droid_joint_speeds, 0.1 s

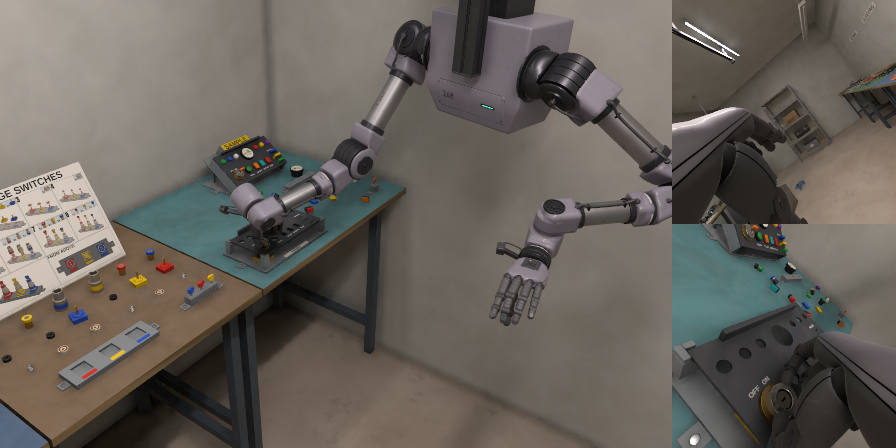R joints 28 5 52 -16 -111 144, 442 -394 60, -1 0 -100, -86 -51 0, 16, tips 14 25 108, 23 67 110, 5 45 63, -12 43 56, -28 40 51. L joints -38 49 137 141 53 -96, 379 374 228, 60 22 -77, -72 -26 -64, 96, tips 15 12 123, 26 -105 124, 5 -106 125, -16 -106 122, -40 -102 103. Torso joints 604. Base. Camera 1256 893 981, -56 -67 -49, -77 64 1

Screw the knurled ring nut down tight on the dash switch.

[-0.01, 0.00, 0.03, -0.02, -0.01, -0.03, 0.98, -0.014, -0.070, 0.025, 0.005, 0.075, 0.035, 0.000, 0.000, 0.000, 0.000, 0.000, 0.000, 0.000, 0.000, 0.000, 0.00, 0.00, 0.00, 0.00, 0.00, 0.00, 0.00, 0.000, 0.000, 0.000, 0.000, 0.000, 0.000, 0.000, 0.000, 0.000, 0.000, 0.000, 0.000, 0.000, 0.000, 0.000, 0.000, 0.000, 0.000, 0.00]
